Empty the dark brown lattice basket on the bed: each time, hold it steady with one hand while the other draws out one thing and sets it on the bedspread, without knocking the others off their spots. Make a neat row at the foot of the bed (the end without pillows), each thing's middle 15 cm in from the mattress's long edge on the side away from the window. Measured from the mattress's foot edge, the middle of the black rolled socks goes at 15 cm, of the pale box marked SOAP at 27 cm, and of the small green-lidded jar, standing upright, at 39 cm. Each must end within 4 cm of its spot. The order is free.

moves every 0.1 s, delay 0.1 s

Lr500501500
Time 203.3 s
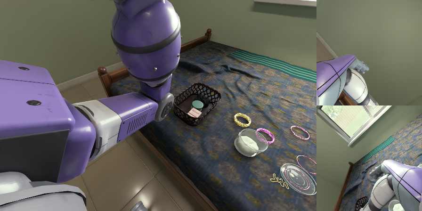C546 R591521283441530575581522555096t515488623i521606624m504606625r487607622e598560185 L474498353513517598599500487096t515512623i521394624m504394625r487393622e498564317

R499502502502500499500t500506501i500494501m500494500r500494500 L496500504500498503500t500494501i500506501m500506500r500506500e498505498
R496504504505499498500t500511501i500489501m500488500r500488500 L490501510501494508500t500489501i500511501m500512500r500512500e495512495
R493507506509498497500t500511501i500488501m500488500r500488500 L483502515501491514500t500489501i500512501m500512500r500512500e484519497
R491508508511498496500t500512500i500488500m500488500r500488500 L479501519502489519500t500488500i500512500m500512500r500512500
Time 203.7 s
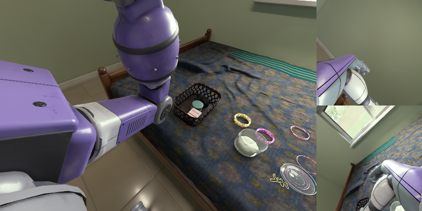C546 R590522284441527576581518556086t515496624i521597626m504598625r488598622e597562185 L471499356506517598599508492086t515504624i521403626m504402625r487402622e497567316

R489510509513498494500t500512500i500489500m500488500r500488500 L477498521503488522500t500494501i500503500m500501500r500506500
R489511510513498493500t500512500i500489500m500488500r500488500 L479497521503489523500t501479500i500511501m500506500r500505500
R489512510513499492500t500502500i500500499m500499500r500494500 L481495520503490524500t500497500i500502500r500503500
R488513511513499492500t501514499i500494499m500497499r500495500 L483494520503491525500t500488499i500507500
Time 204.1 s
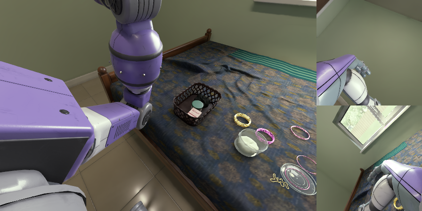C546 R585526288441519578580500560059t515510624i521583626m504584625r488584622e591572184 L461498364485513598592539509062t516489625i521413626m504410625r488411622e481575317

R487514511512499491500t500501500i500497500m500497500r500498500 L486493520503493526500t501475495i500516498m500511499
R488514511511499490500t500504500i500494500r500497500 L490493519503495526500t500505500i500498500m500501500
R488514511510499489500m500496500 L494492518503496526500i500494500
R488515511510499489500t501516498i500492499 L496491518503497526500t499520501i500489500
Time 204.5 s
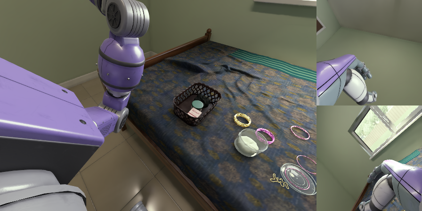C546 R580531293442513580577479560051t515514624i521580625m504581625r488580622e583581184 L455494372473501596570569519046t516479624i521420626m504417625r488412622e461580316

R488515511509500488500t500501500i500499500m500498500 L500491518503498526500
R488515511508500487500t500510499i500495500m500496500 L504492518502500527500m500499500
R487515511507499487500t499492501i500504501m500499501 L507493518502501527500
R488515511506499487500 L510494518501502526500
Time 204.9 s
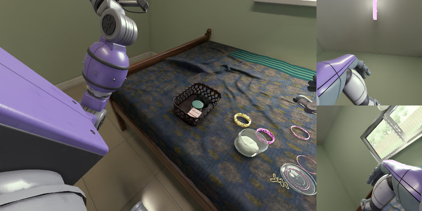C546 R575537297444513581571458556040t516522624i521575625m504577625r488580622e578586184 L455490380473488595538590522065t515493624i521413625m504413625r488412622e442579313

R488515511505499486500m500502500 L514496518501503527500
R489515511505498485500t500497500i500501500 L517497517500504527500
R489515510504498485500 L521499516499506527500
R490516510503498485500 L524501515498507526500
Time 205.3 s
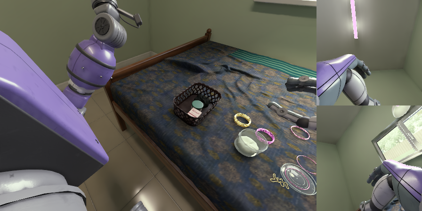C546 R570544302445519581559440554049t515515625i521579626m504579625r488580622e580584183 L462488387484479596502598522065t515493624i521413625m504413625r488412622e427574311

R489515509502498486500 L525504514498507525500
R490515509501498485500 L528506514498508525500e476472501
R490514509501498485500 L531509513497509525500
R490514509501497485500 L533512511496510525500
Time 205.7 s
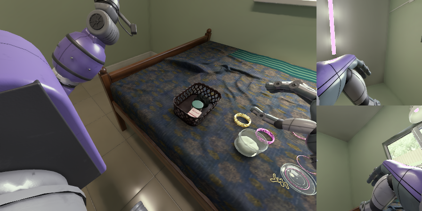C546 R566550306448528581544427553049t515515624i521579625m504579625r488580622e586578183 L474490393502479598469593521065t515493624i521413625m504413625r488412622e416564311

R490515509500497485500 L535516510495511525500
R491514509499496485500 L537519508494511524500
R491514509498496485500 L538522506494512523500
R491514508498496485500 L539526503493512523500
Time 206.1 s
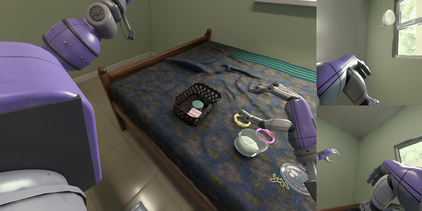C546 R562557309451538579524420554049t515515624i521579625m504579625r488580622e593569186 L489498397523491597442578521065t515493624i521413625m504413625r488412622e410550313

R490514508498496486500 L539529501493513523500
R491513508497496486500 L541532498492514523500
R492512508497496487500 L536532497492512520500
R493510506497496489500 L530529495493510517500
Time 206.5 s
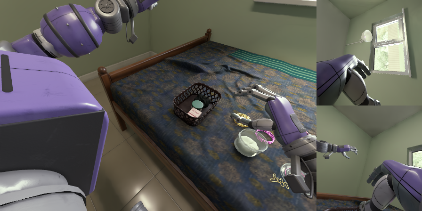C546 R558563313456550575505418558049t515515624i521579625m504579625r488580622e597561191 L506511397540511591424559527065t515493624i521413625m504413625r488412622e409535317

R494509505497497490500 L527527494493510515500
R494510505497497489500 L528531491492511515500
R493512507496495488500e502491507 L533538487490512518500e518484513
R492512508496495487500e506474518 L534544483489513520500
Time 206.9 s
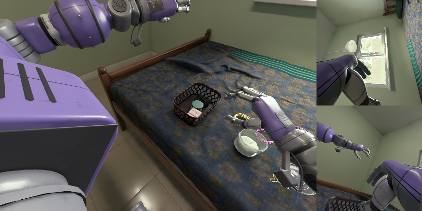C546 R556568315461559571489421560049t515515624i521579625m504579625r488580622e600554196 L519524393549530582417544534065t515493624i521413625m504413625r488412622e414526321

R491515509494494485500e507467522 L535551478487515521500
R492514509494494484500 L533551474487516520500
R492514507494494486500 L529550472487515518500
R492512507494494487500 L527549468487515518500
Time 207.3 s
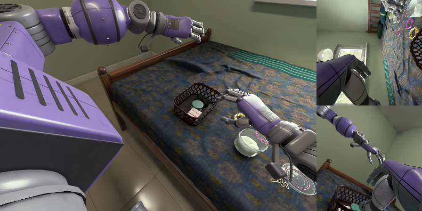C546 R553574318469571563469429564049t515515624i521579625m504579625r488580622e602544204 L533545383552557563415527546065t515493624i521413625m504413625r488412622e423520327

R492512507494494487500 L524549465486515517500
R493512507494494488500 L520546464486515516500
R493511506494495489500 L517543464487514515500
R494510506494495490500 L513539466488513513500
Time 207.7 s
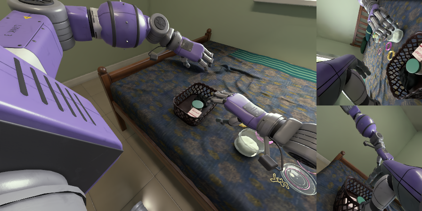C546 R550579320477580555452442566049t515515624i521579625m504579625r488580622e601531214 L542566368547579539421517559065t515493624i521413625m504413625r488412622e436517332

R495509505495496491500 L509532470489510511500
R496507505495496493500 L507526472491509509500
R496507503496497494500 L506522476492508507500
R497504502497498495500 L504516483494505505500
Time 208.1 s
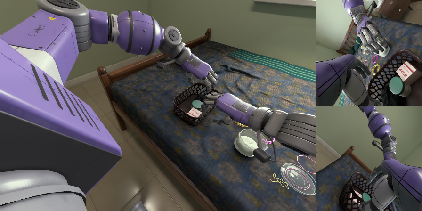C546 R548583322484586548442453566049t515515624i521579625m504579625r488580622e597521223 L546579355538590520428515568065t515493624i521413625m504413625r488412622e447518335

hold
L500500498
R500500500
Rt500501500i500499500r500499500
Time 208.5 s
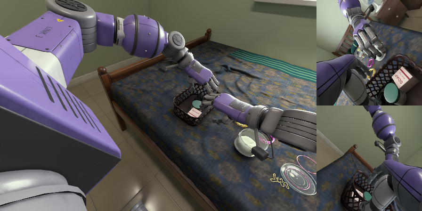C546 R547584322486588546439456566049t515515624i521579625m504579625r488580622e595518225 L546582352536592516430516569065t515493624i521413625m504413625r488412622e450519336

R499506503t500505500i500495500m500495500r500495500 L500501501
R498515506501499501500 L500503500
R497521509t500505500i500495500m500495500r500495500 L500506500
R497521510t500505500i500495500m500495500r500495500 L500508500500500501500
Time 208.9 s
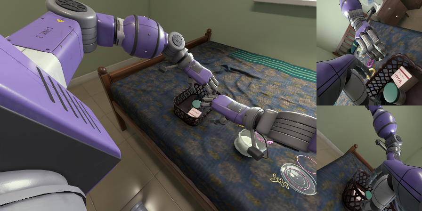C546 R547588324485587546439455565041t515519625i521574625m504575625r488575622e595520227 L546583352536592516430516569065t515493624i521413625m504413625r488412622e450519336

R497517509i500495500m500495500r500495500 L500510500
R498514507t500504500i500495500m500495500r500495500 L499512499499499501500
R499509505t500505500i500494500m500495500r500495500 L500513499
Ri500495500m500495500r500495500 L500515500500498500500e501511501
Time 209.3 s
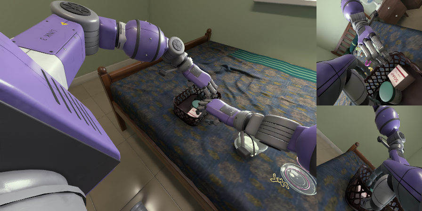C546 R546595327485587546439455565030t515523625i521568626m504569625r488570622e593527231 L546587352535592515429515569065t515493624i521413625m504413625r488412622e451521336

Rt500505500i500494500m500495500r500495500 L500517500500499500500e501515501
Rt500505500i500494500m500495500r500495500 L499517500
Rt500505500i500494500m500495500r500495500 L500517500
Rt500505500i500494500m500495500r500495500 L500516500
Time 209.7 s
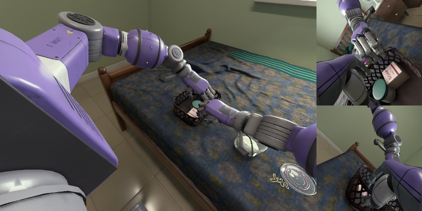C546 R546595328485587547439455565018t515529625i521561626m504563625r488563622e593528231 L546594352535593516428515568065t515493624i521413625m504413625r488412622e451526336

Rt500505500i500494500m500495500r500494500 L500515500
Rt500505500i500494500m500495500r500494500 L500514500
Rt500505500i500494500m500495500r500494500 L500513500
Rt500505500m500495500r500494500 L500512500
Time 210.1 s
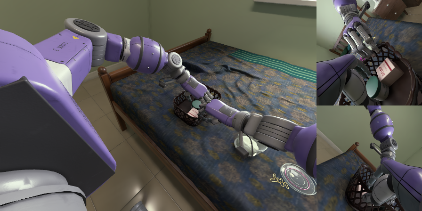C546 R546595328485587547439455565006t515535625i521555626m504557625r488557622e593528231 L546600352535593516428515568065t515493624i521413625m504413625r488412622e453529336

R500501500t500505500i500499499m500495500r500499499 L500511500
Rt500504498i500495498m500500499r500498499 L500510500
Rt500508497i499493498m500500499r500497499 L500507500
Rt501512495i499491497m500499498r500497499
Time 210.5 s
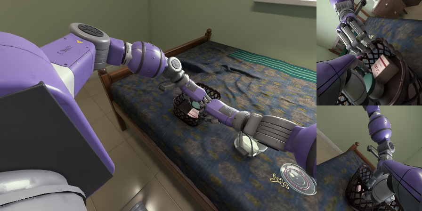C546 R546595328485587547439455565001t515537625i521553626m504554625r487555622e593528231 L546605352535592516428515568065t515493624i521413625m504413625r488412622e454531337

hold
Ri499491497m500498499r501497499
Rt501512496 Lt500499500i500501500m500501500
Rr501497499 Lt500494500i500505500m500505500r500505500
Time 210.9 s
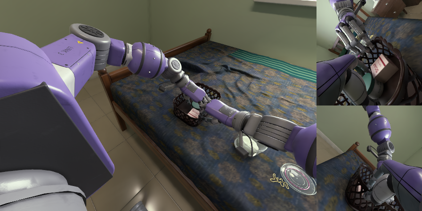C546 R546595328485587546439455565000t515537624i521552626m504553624r487555622e593528231 L546605352535592516428515568065t515493624i521413625m504413625r488412622e454532336

hold
Lt500495500i500505500m500505500r500505500
Lt500496500i500505500m500505500r500505500
Lt500496500i500505500m500505500r500505500
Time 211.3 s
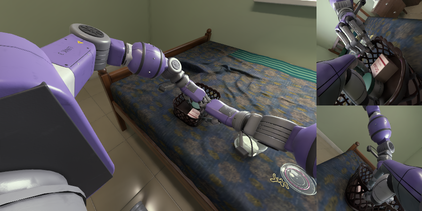C546 R546595328485587546439455565000t515537624i520552626m504553624r488554622e593528231 L546605352535592516428515568054t515488624i521418625m504418625r488418622e454532336

Lt500496500i500505500m500505500r500505500
Lt500496500i500505500m500505500r500505500
Lt500496500i500505500m500505500r500505500
Lt500499500i500501500m500501500r500506500
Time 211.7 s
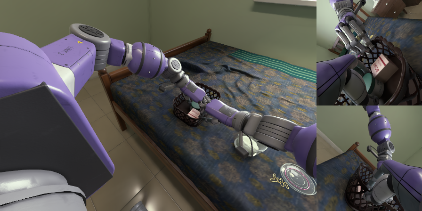C546 R546595328485587546439455565000t515537624i520552626m504553624r488554622e593528231 L546605352535592516428515568046t515485624i521424625m504424626r488424622e454532337

Lt500493499i500503499r500504500
Lt501487498i500505499m500501499
Lt501485498i500507499m500503499
Lt501485498i500509499m500505499
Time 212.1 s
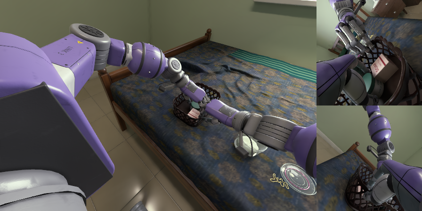C546 R546595328485587546439455565000t515537624i520552626m504553624r488554622e593528231 L546605352535592516428515568044t515483624i521424625m504424625r488429622e454532337

Li499510499m500506499r500502500
hold
hold
L500498500
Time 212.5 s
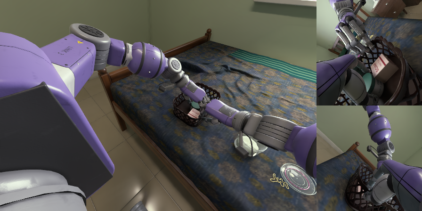C546 R546595328485587546439455565000t515537624i520552626m504553624r488554622e593528231 L546605352535592516428515568042t515482624i521424626m504425625r488430622e454532337

L497488501
L494475502
L491460503500499500500
L488452504500497500500
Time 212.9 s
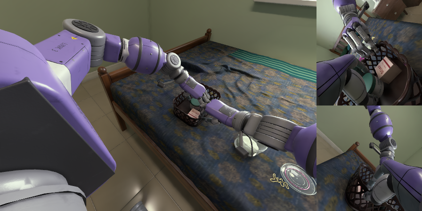C546 R546595328485587546439455565000t515537624i520551626m504553624r488554622e593528231 L544598352535592516428515568042t515482624i521424626m504426625r488431622e451529336

L479455506499491500500
L470463508499485500500
L463476510499482500500
L460487511499481500500
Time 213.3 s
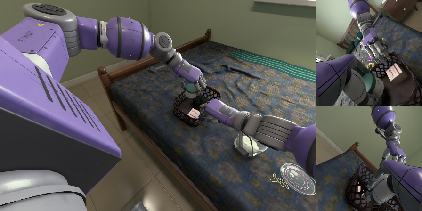C546 R546595328485587546439455565000t515537624i520551626m504552624r488554622e592528231 L534581355532592521419516556042t515482624i521425626m504426625r488431622e439521333

L459497512498480500500
L460502512498480500500
L462511511499480500500
L465519510499480500500
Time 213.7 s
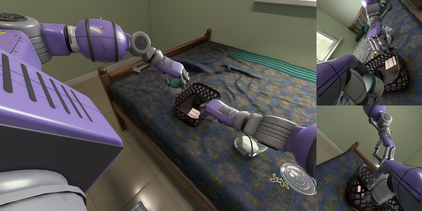C546 R546595328485587546439455565000t515537624i520551626m504552624r488554622e593528231 L517580360525593527406517530042t515482624i521425626m504426625r488431622e421524326

L472529508499480500500
L480534506499482500500
L488537503499485500500
L492536502499489500500
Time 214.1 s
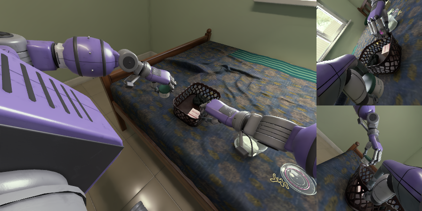C546 R546595328485587546439455565000t515537624i520551626m504552624r488554622e593528231 L506593363517593532402517504042t515482624i521425626m504426625r488431622e412530319

L497531501499494500500
L499524500
L500517499
L499511500
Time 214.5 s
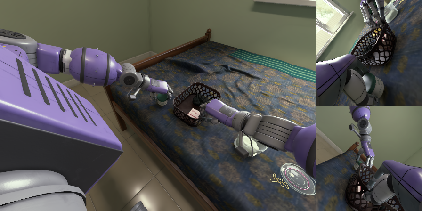C546 R546595328485587546439455565000t515537624i520551626m504552624r488554622e592528231 L505605363515594532402517496042t515482624i521425626m504426625r488431622e414529321

L500505501
L500502500
hold
Ri500493497
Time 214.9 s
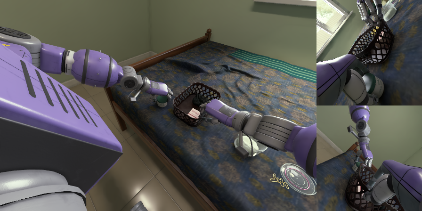C546 R546595328485587546439455565000t515537624i520551626m504552624r488554622e592528231 L505607363515594532402517496042t515482624i521425626m504426625r488431622e415529322

L500500500t501489499i500508499m500502500
L500501500t500496500i500503500m500501500
Ri500496499 Lt500501500i500499500m500499500r500499500
L500500500t500501500i500499500m500499500r500498500
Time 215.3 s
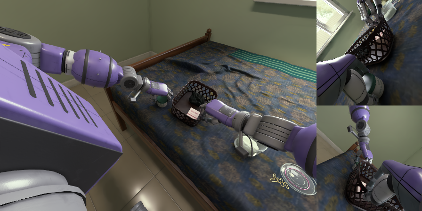C546 R546596328485587546439455566000t515536625i521549625m504552624r488555622e592528231 L505607363515594532402517496043t515483625i521424626m504426626r488431622e415529322

L500499500t500502500i500498500m500498500r500497500
L500498500t500502500i500497500m500497500r500497500
L500496500t500505500i500494500m500494500r500493500
L499488497t500509500i500490500m500489500r500485500
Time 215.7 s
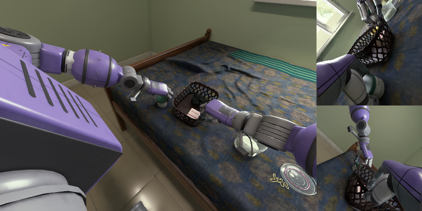C546 R546595328485587546439455565000t515536625i521550626m504552624r488555622e592528231 L505607363515594532402517496048t515485625i521421626m504423626r488427622e415529322

L498479494500499500500t500509500i500491500m500490500r500485500
L498468491498497499500
L500462489495494499500
L505465488491491498500
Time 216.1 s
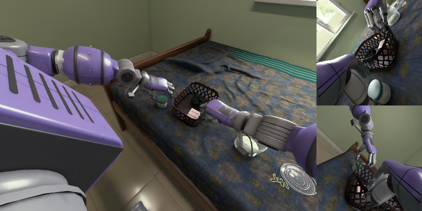C546 R546595328485587546439455565000t515536625i521550626m504552624r488555622e592528231 L504597360515594531402518493068t514494625i521412626m504412626r488412622e410531318

L510472489488489498500
L515480489487487498500
L519486489487487498500
L523491489487487499500
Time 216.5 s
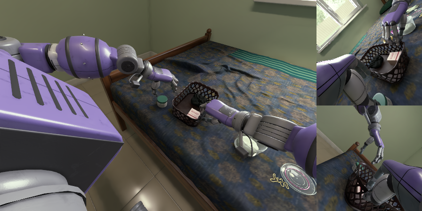C546 R546595328485587546439455565000t515536625i521550626m504552624r488555622e592528231 L509586355513598517405518474068t515495625i521412626m504412626r488411622e409531317

L525495490487487499500
L525498491487487500500
L525499491487487500500
Re500501500 L526500491487486501500e529486516
